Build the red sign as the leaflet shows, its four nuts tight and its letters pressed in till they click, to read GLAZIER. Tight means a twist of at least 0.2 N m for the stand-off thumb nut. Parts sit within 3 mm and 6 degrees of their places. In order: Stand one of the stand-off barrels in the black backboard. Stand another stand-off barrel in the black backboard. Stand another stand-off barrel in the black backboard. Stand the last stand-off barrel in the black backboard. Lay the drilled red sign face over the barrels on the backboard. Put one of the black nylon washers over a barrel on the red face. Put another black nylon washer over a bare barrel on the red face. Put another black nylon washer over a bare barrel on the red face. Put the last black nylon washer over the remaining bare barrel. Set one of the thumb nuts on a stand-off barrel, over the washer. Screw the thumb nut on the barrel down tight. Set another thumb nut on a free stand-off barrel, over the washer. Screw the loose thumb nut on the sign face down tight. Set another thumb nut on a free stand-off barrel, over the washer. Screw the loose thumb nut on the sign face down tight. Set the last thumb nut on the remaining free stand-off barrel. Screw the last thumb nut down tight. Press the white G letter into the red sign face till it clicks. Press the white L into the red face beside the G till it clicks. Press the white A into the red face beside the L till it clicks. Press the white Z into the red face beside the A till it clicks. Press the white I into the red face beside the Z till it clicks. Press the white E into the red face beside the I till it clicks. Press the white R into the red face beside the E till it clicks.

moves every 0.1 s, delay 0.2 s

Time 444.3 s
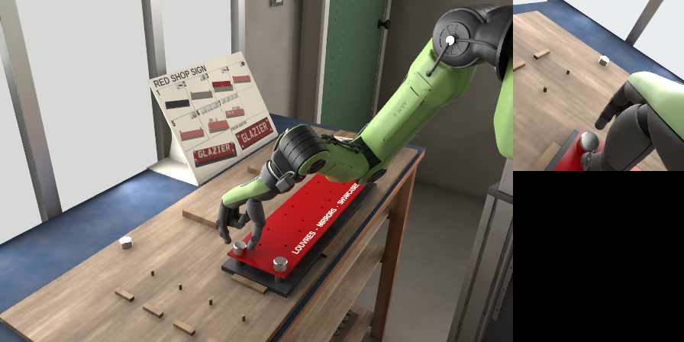C527 R493625425494599487409500541020t515522624i515571626m506544574r490540566e560608474

R455493511503511498500
R450497513503509498500
R449499514503506499500
R450499515503504499500
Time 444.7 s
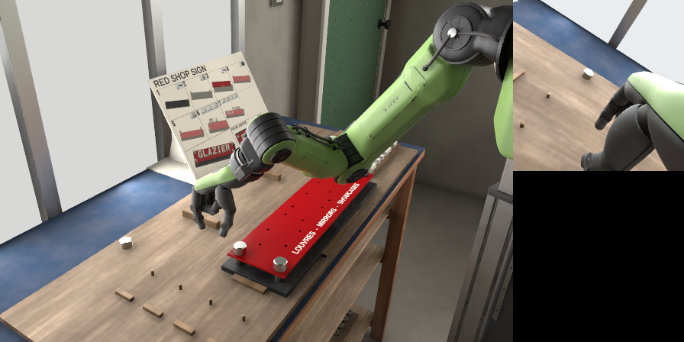C527 R475622429496600492416501554020t515522624i515571626m506544574r490540566e547603468

R449499515503502499500
R449499515502499499500
R449500515503496500500
R451502515502494500500
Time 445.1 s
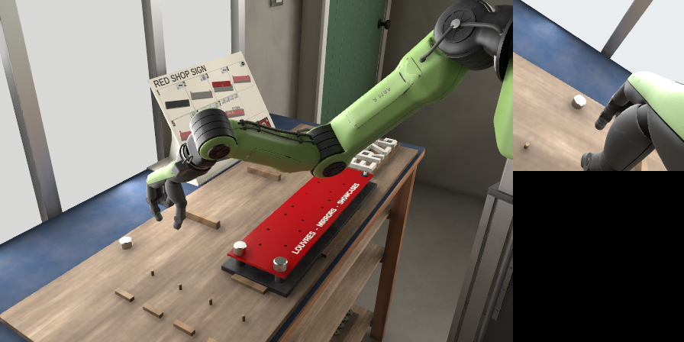C527 R452621436499600496417501556020t515522624i515571626m506544575r490540566e534595461

R460513512502492500500
R472524508502491500500
R486519504502494501500
hold
